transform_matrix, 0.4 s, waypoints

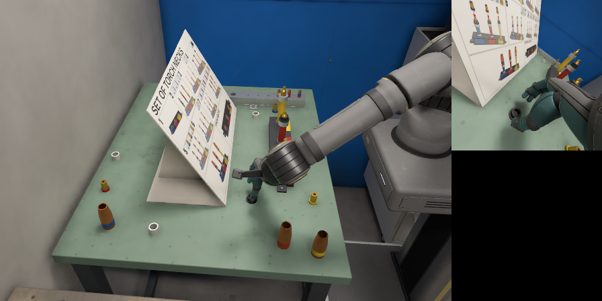R 496 180 42, 23 0 -97, -1 -100 0, 43, tips 12 12 105, 20 66 105, 5 68 105. Base. Camera 515 743 627, 6 -76 -64, -100 -8 0
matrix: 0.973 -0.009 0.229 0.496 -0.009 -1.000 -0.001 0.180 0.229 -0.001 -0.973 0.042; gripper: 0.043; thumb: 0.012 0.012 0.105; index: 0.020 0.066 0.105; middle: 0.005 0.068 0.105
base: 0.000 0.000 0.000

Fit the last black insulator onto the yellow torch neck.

matrix: 1.000 -0.007 0.005 0.498 -0.007 -1.000 0.004 0.180 0.005 -0.004 -1.000 0.037; gripper: 0.033; thumb: 0.013 0.019 0.104; index: 0.019 0.060 0.104; middle: 0.005 0.063 0.104
